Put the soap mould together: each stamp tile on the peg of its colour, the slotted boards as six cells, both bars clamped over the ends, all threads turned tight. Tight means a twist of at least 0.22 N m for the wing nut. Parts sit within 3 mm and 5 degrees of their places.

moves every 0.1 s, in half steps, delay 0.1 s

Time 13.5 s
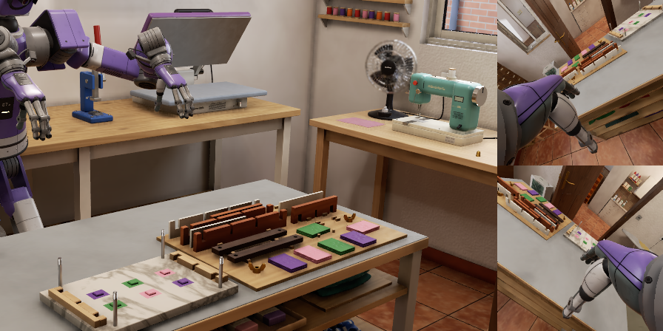C515 R373598666500600500574500432096t515488623i521606624m504606625r487607622e288582670 L444604769500600500426500568096t515512623i521394624m504394625r487393622e417589852

hold
B503501503
B509502511
B519505523
B529508535
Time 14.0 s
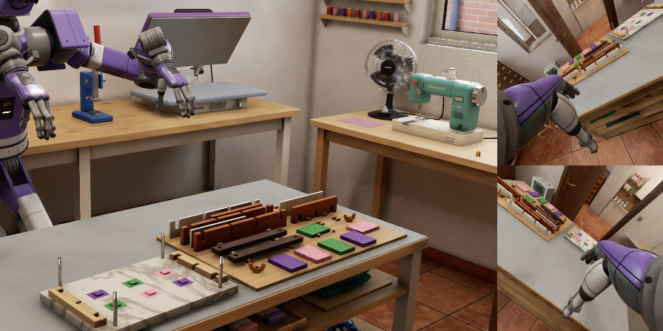C515 R377598666500600500575500434096t515488623i521606624m504606625r487607622e290582669 L446604770500600500425500566096t515512623i521394624m504394625r487393622e418589853

B538511546
B546513556
B553516565
B558518571
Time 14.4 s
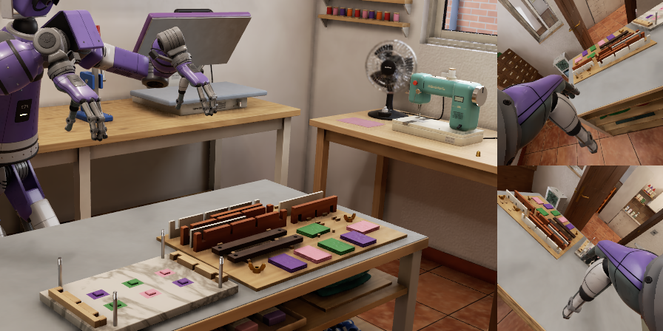C515 R409598669500600500583500445096t515488623i521606624m504606625r487607622e319582661 L463604782500600500417500555096t515512623i521394624m504394625r487393622e423589859

B562520577
B565521579
B567522582
B566521582
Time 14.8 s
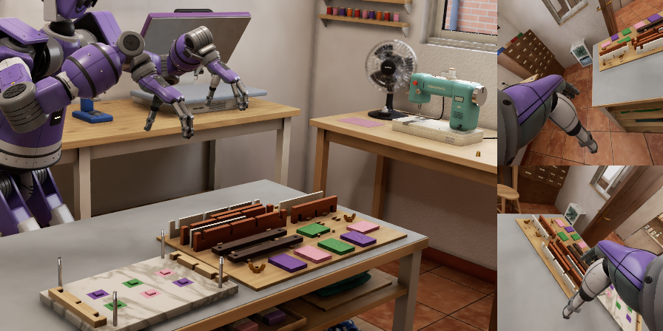C515 R459598684500600500594500465096t515488623i521606624m504606625r487607622e372582656 L487604806500600500406500535096t515512623i521394624m504394625r487393622e430589872

B564520579
B562520577
B558519571
B552516564
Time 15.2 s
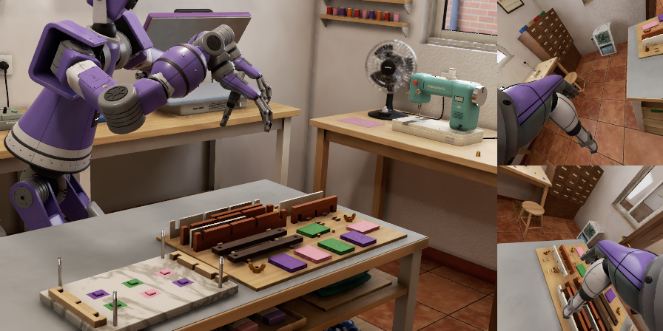C515 R505598709500600500599500487096t515488623i521606624m504606625r487607622e427582663 L505604835500600500401500513096t515512623i521394624m504394625r487393622e434589886

B546514557
B537511547
B529508536
B520505524
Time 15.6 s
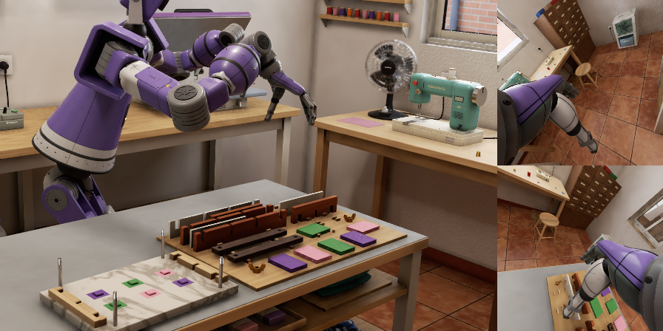C515 R533598733500600500600500502096t515488623i521606624m504606625r487607622e465582676 L513604857500600500400500498096t515512623i521394624m504394625r487393622e435589897

B510502512
hold
hold
hold
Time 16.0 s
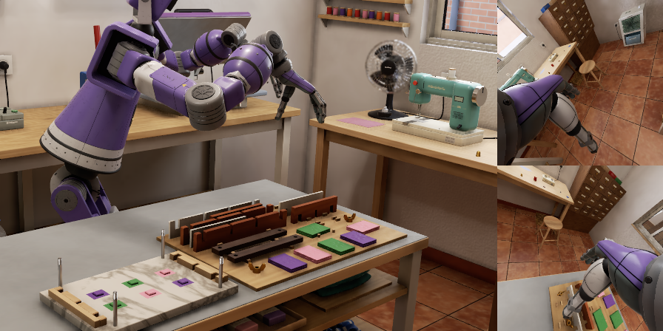C515 R537598738500600500600500505096t515488623i521606624m504606625r487607622e475582680 L514604861500600500400500495096t515512623i521394624m504394625r487393622e435589900

hold
hold
hold
hold
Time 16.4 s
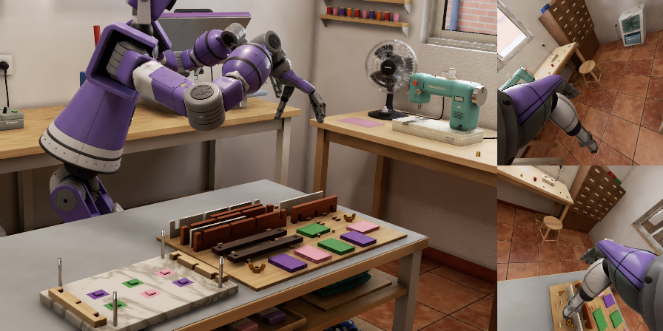C515 R537598738500600500600500505096t515488623i521606624m504606625r487607622e475582680 L514604861500600500400500495096t515512623i521394624m504394625r487393622e435589900

R500504500 L500502500
R502516501499500502500e501508496 L500516500499500502500e502512501
R500534500e504520493 L500534500e503530503
R500550500e507536490 L500550500e503544505
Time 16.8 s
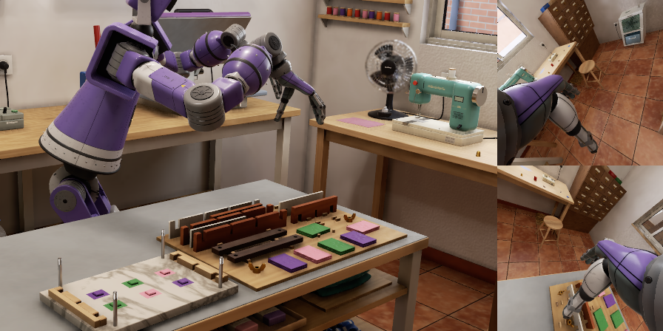C515 R537600738499600500600501505096t515488623i521606624m504606625r487607622e475583680 L514606861499600500400499495096t515512623i521394624m504394625r487393622e435590900

R500554500500500500500e507544490 L500554500500500500500e500546506
R500552500e507546491 L500552500e501546504
R500546500e506544493 L500546500e501544504
R500542500e505542495 L500542500e501542504
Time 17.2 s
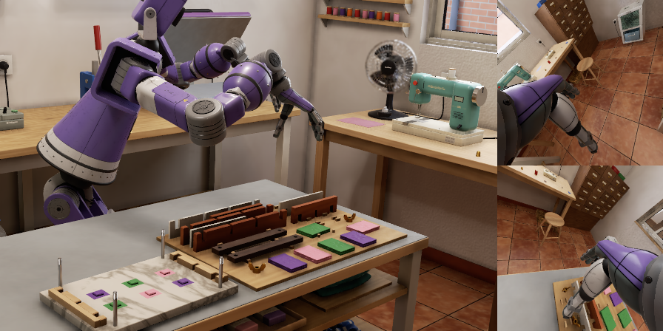C515 R537612738499600500600501505096t515488623i521606624m504606625r487607622e476591678 L514618861499600500400499495096t515512623i521394624m504394625r487393622e435600901

R500538500e505540495 L500540500e501538504
R500538500e505540497 L500538500e501536504
R500534500e505538497 L500534500e501534504
R500534500501500498500e503536497 L500534500501500498500e499534504
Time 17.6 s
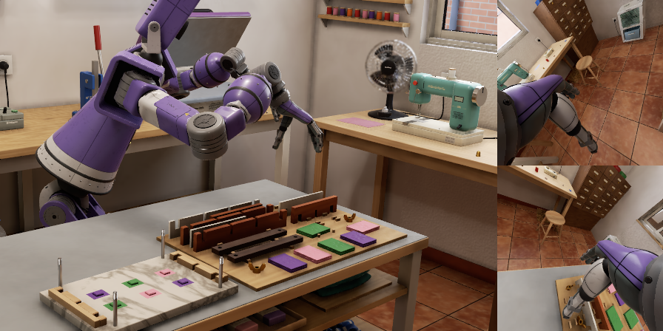C515 R537620738499600500600501505096t515488623i521606624m504606625r487607622e477600677 L514626861499600500400499495096t515512623i521394624m504394625r487393622e435608902

R500528500e503532497 L500530500e501530504
R500518500e507524498 L500518500e503524505
R500504500
hold
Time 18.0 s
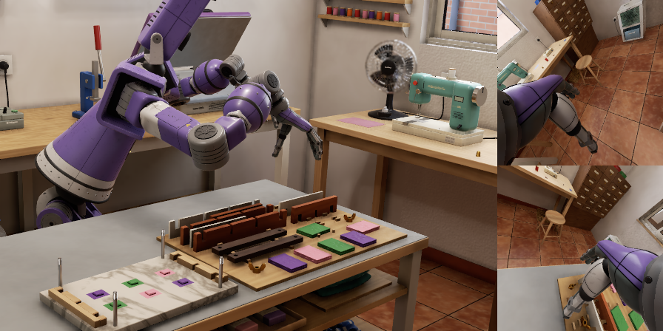C515 R537625738500600500600500505096t515488623i521606624m504606625r487607622e478607676 L514631861500600500400500495096t515512623i521394624m504394625r487393622e436614903

L500500500
hold
hold
hold
Ri501500500r500492501
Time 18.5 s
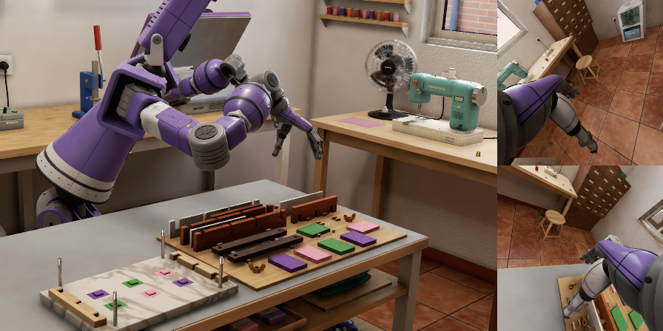C515 R537625738500600500600500505096t515488623i521606624m504606625r487607622e478607676 L514631861500600500400500495096t515512623i521394624m504394625r487393622e436614903

Ri502500500m501500500r500462496
Rm502500500r502437471
Ri502500500m502500500r502447450
Rr503473454
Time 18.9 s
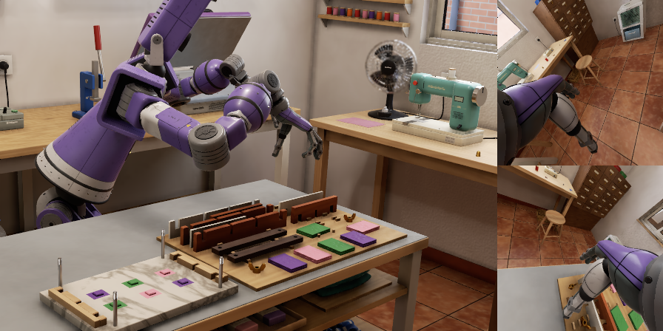C515 R537625738500600500600500505096t515488623i523605624m505606625r488552606e478607676 L514631861500600500400500495096t515512623i521394624m504394625r487393622e436614903

Rr501496473
hold
Rr500501496
hold
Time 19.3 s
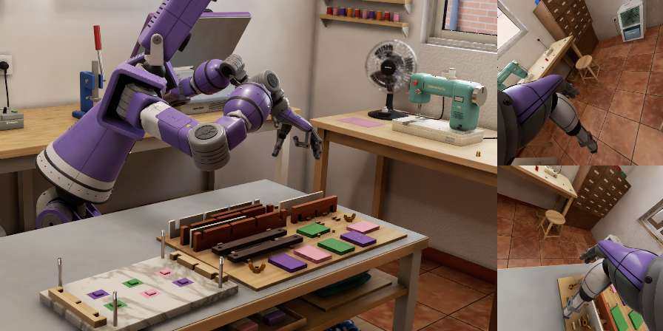C515 R537625738500600500600500505096t515488623i524605624m506606625r490540567e478607676 L514631861500600500400500495096t515512623i521394624m504394625r487393622e436614903

R499502504504500501500r500500499
R497506512512502503500
R494508521521502508500
R491510531530504513500
R489508538539506515500e491510495
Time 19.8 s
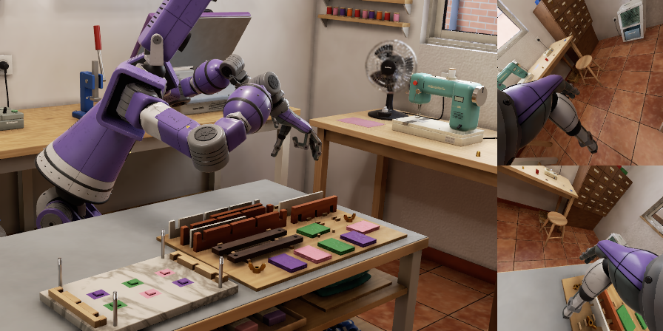C515 R536626741497600508600503505096t515488623i524605624m506606625r490540566e478608676 L514631861500600500400500495096t515512623i521394624m504394625r487393622e436614903

R485506548548508520500e488510492
R483498551558510525500e484516491
R482490557566514531500e485520494
R484478558575520538500e481524493
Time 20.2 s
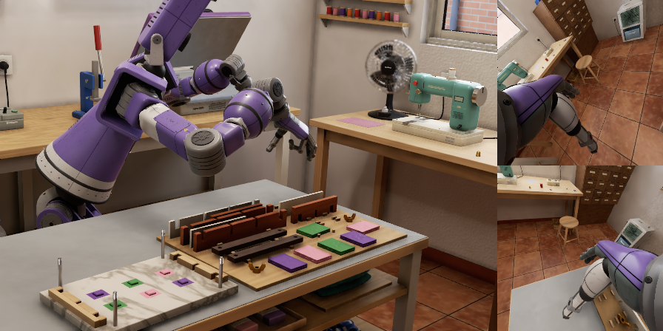C515 R533626751485591539599516502096t515488623i524605624m506606625r490540566e476611675 L514631861500600500400500495096t515512623i521394624m504394625r487393622e436614903

R487462553581524544500e479526492
R494442544588530550500e474526489
R504428528594532558500e472524488
R520414510600536566500e472526490
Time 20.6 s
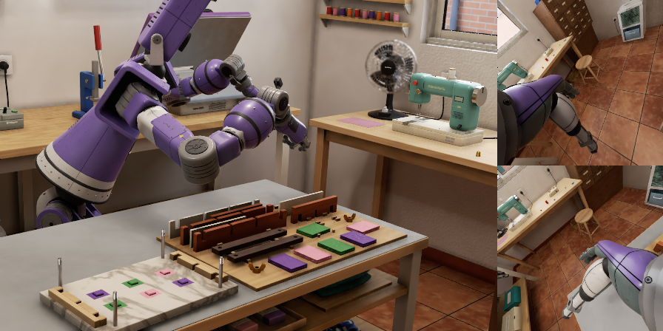C515 R530617764474548584590544503096t515488623i524605624m506606625r490540566e472615674 L514631861500600500400500495096t515512623i521394624m504394625r487393622e436614903

R538404484606538574500e470526489
R555404453610540581500e466526488
R573412419611542585500e464524488
R586428385616542589500e463522490
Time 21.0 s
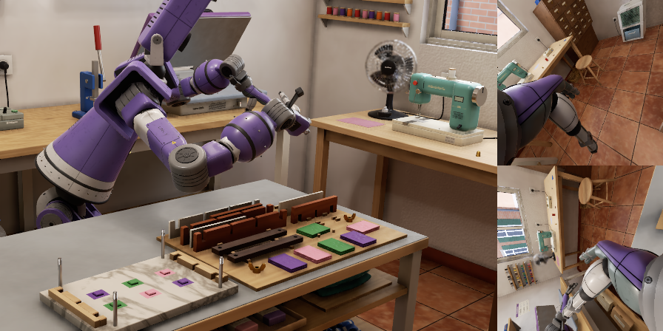C515 R538595762495468595561574528096t515488623i524605624m506606625r490540566e466620671 L514631861500600500400500495096t515512623i521394624m504394625r487393622e436614903

R599450354621542592500e463520490
R607478327628542592500e470514489
R612500309632544591500
R609518313630544584500
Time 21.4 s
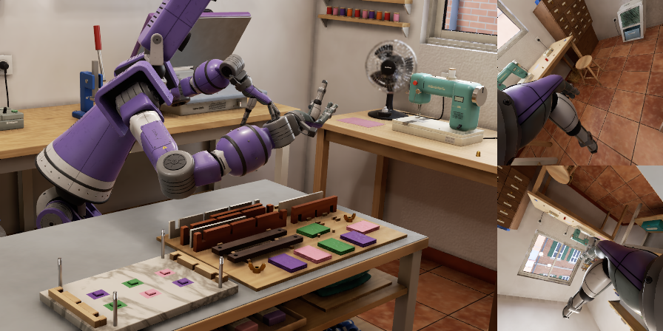C515 R560582732556425536529558576096t515488623i524605624m506606625r490540566e459624669 L514631861500600500400500495096t515512623i521394624m504394625r487393622e436614903

R599526324629544574500
R582536342621544563500
R562544353617546556500e528454497
R537550363613550549500e524450496
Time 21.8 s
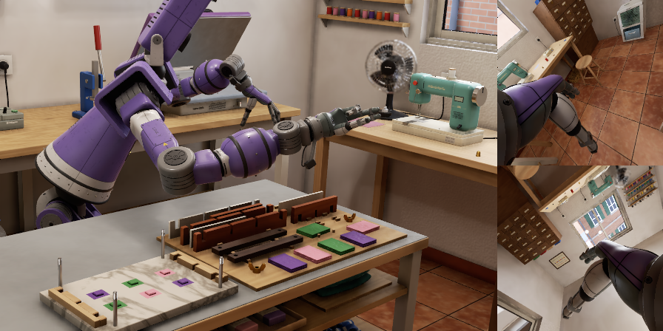C515 R582589692587471460540494591096t515488623i524605624m506606625r490540566e461620668 L514631861500600500400500495096t515512623i521394624m504394625r487393622e436614903

R515556373610554544500e521452498
R494560388606556538500e518454497
R476558402599560532500e516452496
R463552419590560527500e511456497
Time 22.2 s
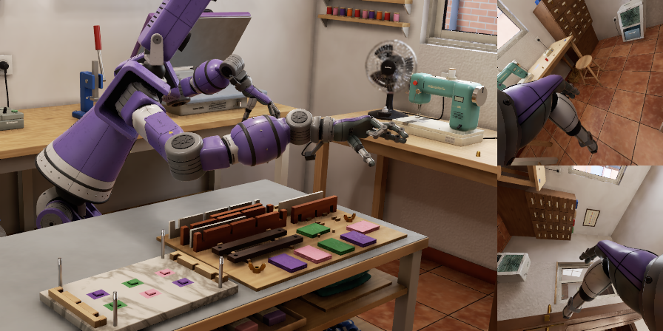C515 R586603665565542436576455547096t515488623i524605624m506606625r490540566e465610668 L514631861500600500400500495096t515512623i521394624m504394625r487393622e436614903

R452544435583560523500e509460498
R446540447575560521500e507462498
R443532459565558518500e507464498
R444526470558554516500e502470499
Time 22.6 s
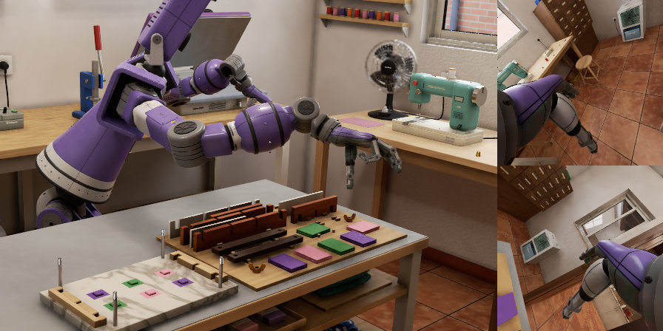C515 R575615651529585455590460483096t515488623i524605624m506606625r490540566e467602667 L514631861500600500400500495096t515512623i521394624m504394625r487393622e436614903

R447518481550548514500e502472499
R450514486542544514500e500480500
R455508489536538512500e498482499
R466504495526528510500e500484500
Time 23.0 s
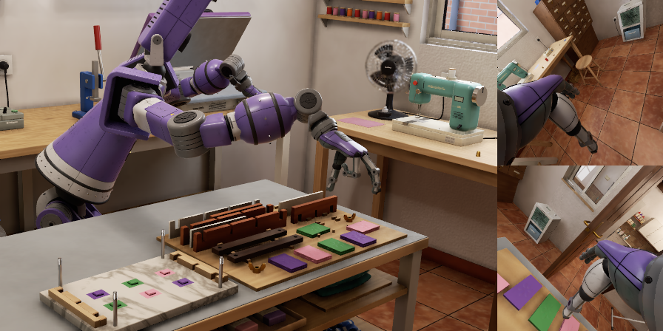C515 R563620647507598484579484441096t515488623i524605624m506606625r490540566e467596666 L514631861500600500400500495096t515512623i521394624m504394625r487393622e436614903

R474504497519522507500e500490500
R482502499513516506500e502492501
R490502499507508504500
hold
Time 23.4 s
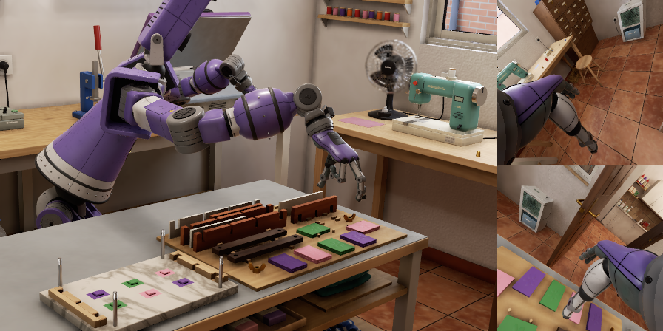C515 R557621647501600499568499427096t515488623i524605624m506606625r490540566e467594666 L514631861500600500400500495096t515512623i521394624m504394625r487393622e436614903

R499500502500500500500
hold
hold
R499518498t500504501i500495501m500496500
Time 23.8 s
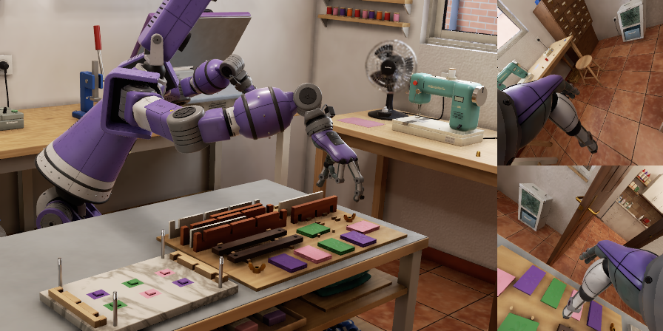C515 R556621647500600500567500426096t515488623i524605624m506606625r490540566e467594666 L514631861500600500400500495096t515512623i521394624m504394625r487393622e436614903

R499538498m500495500
R499560498t500504501
R498572499m500498500
R498564499
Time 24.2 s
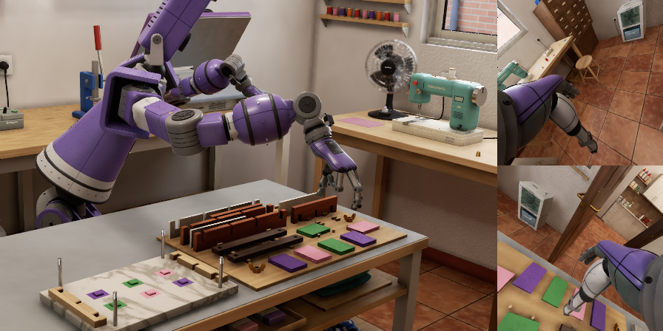C515 R556628647500600500567500426095t515492624i524600625m506602625r490540566e465596665 L514631861500600500400500495096t515512623i521394624m504394625r487393622e436614903

R498548499
R500524500
hold
hold
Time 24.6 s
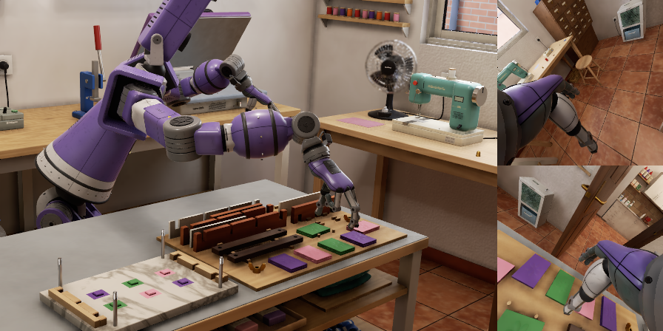C515 R556638646500600500567500426093t515493624i524600625m506601625r490540566e464599665 L514631861500600500400500495096t515512623i521394624m504394625r487393622e436614903

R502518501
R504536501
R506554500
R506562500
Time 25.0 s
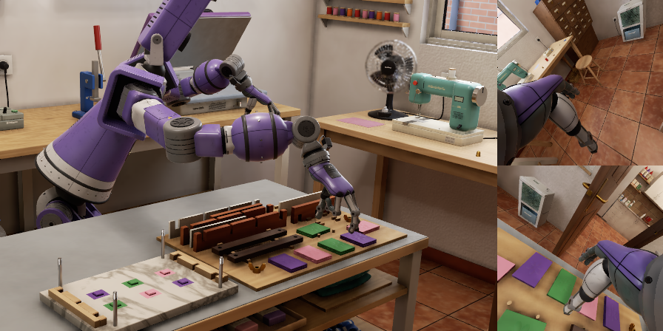C515 R556642647500600500568500426093t515493624i524600625m506601625r490540566e464600665 L514631861500600500400500495096t515512623i521394624m504394625r487393622e436614903

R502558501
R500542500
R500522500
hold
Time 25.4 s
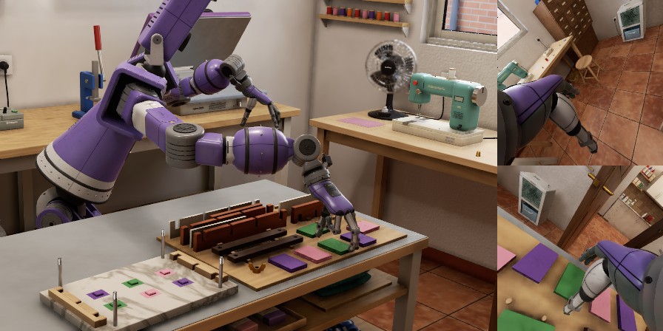C515 R557653647500600500568500426093t515493624i524600625m506601625r490540566e464604666 L514631861500600500400500495096t515512623i521394624m504394625r487393622e436614903

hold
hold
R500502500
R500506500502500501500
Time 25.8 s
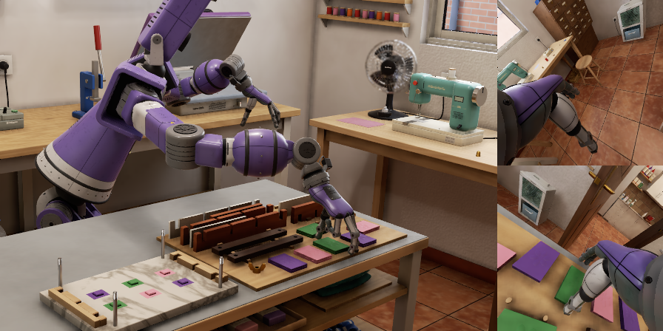C515 R557654647500600500568500426094t515492624i524600625m506601625r490540566e464604666 L514631861500600500400500495096t515512623i521394624m504394625r487393622e436614903

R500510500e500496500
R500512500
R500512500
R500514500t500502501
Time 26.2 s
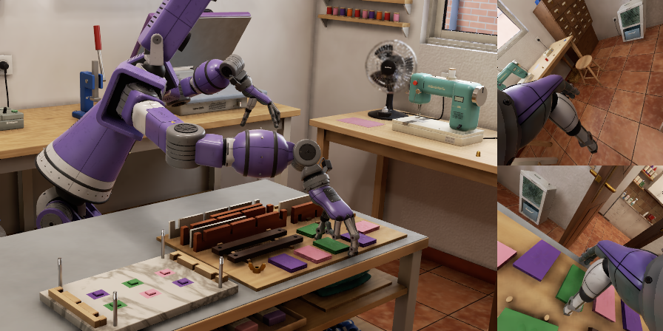C515 R557655647500600501567501426095t515491624i524600625m506601625r490540566e465604666 L514631861500600500400500495096t515512623i521394624m504394625r487393622e436614903

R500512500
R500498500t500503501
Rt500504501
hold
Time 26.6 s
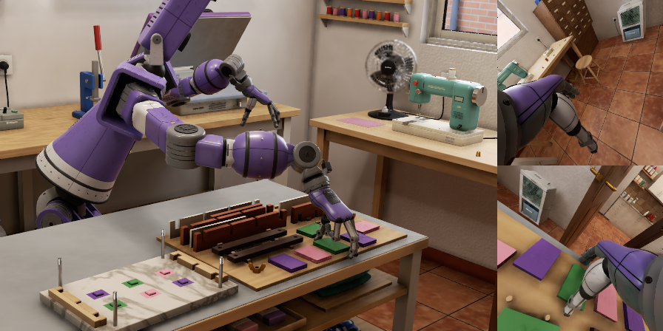C515 R557656647500600501567501426094t515492624i524600625m506601625r490540566e465604666 L514631861500600500400500495096t515512623i521394624m504394625r487393622e436614903

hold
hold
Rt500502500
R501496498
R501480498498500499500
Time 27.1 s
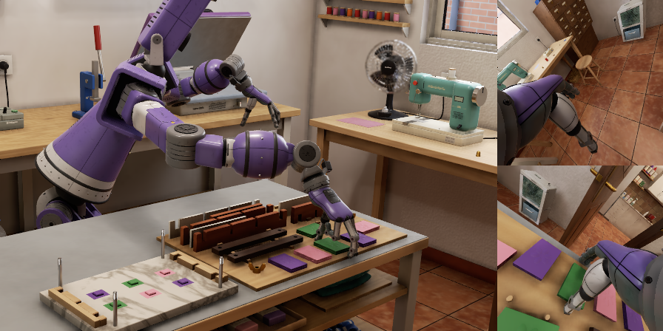C515 R557656647500600501567501426093t515493624i524600625m506601625r490540566e465604666 L514631861500600500400500495096t515512623i521394624m504394625r487393622e436614903

R501464498
R500460500t500499500
R500468500t500498500
R500484500
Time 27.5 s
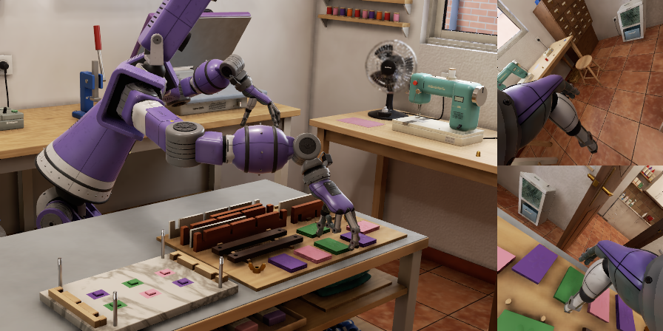C515 R557650647500600500568500426091t515495624i524600625m506601625r490540566e464603665 L514631861500600500400500495096t515512623i521394624m504394625r487393622e436614903

R500494500
hold
hold
R491498502498504499500t500504500i500497500m500496500
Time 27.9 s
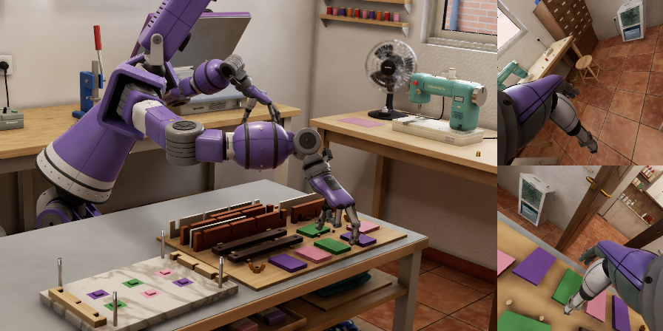C515 R557648647500600500567500426093t515493624i524600625m506601625r490540566e464602665 L514631861500600500400500495096t515512623i521394624m504394625r487393622e436614903

R482498503498506499500t500505501m500497500r500500499
R485500502t500501500r500499500
Rt500503500i500498500m500497500r500500499
Rt500511501i499494501m500494500r500500498
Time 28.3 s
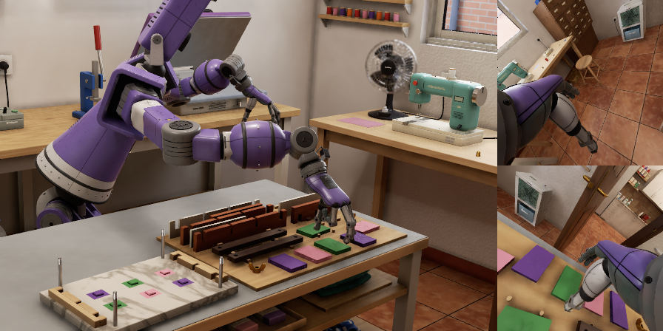C515 R555648647500600499565499424086t515497625i524597625m506598625r490540566e462602664 L514631861500600500400500495096t515512623i521394624m504394625r487393622e436614903

Rt500499500i500499500m500499500r500501500
Rt500496499i500502500m500502500r500500501
R500510500
R502522501502500501500t500498499
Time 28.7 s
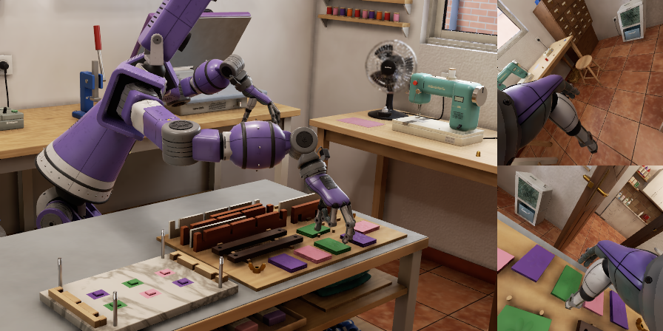C515 R555648647500600499566499424082t515498625i524595626m506596625r490540565e462602664 L514631861500600500400500495096t515512623i521394624m504394625r487393622e436614903

R502530499
R502530499
R500528500
R499522502
